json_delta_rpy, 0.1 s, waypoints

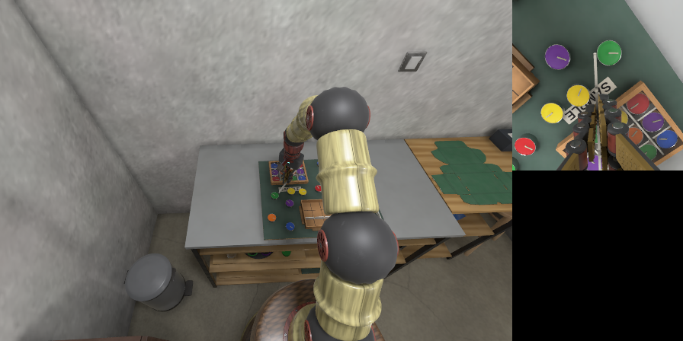R 619 -177 90, 3 -2 -100, 80 60 1, 2. Base. Camera 53 165 943, 60 -20 -77, -31 -95 0

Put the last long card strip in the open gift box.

{"arm": {"position": {"x": -43.7, "y": -29.0, "z": 0.6}, "rotation": {"roll": -0.5, "pitch": 0.1, "yaw": -15.0}, "grip": 0.00}, "base": {"forward": 0.0, "left": 0.1, "turn_left": 0.0}}
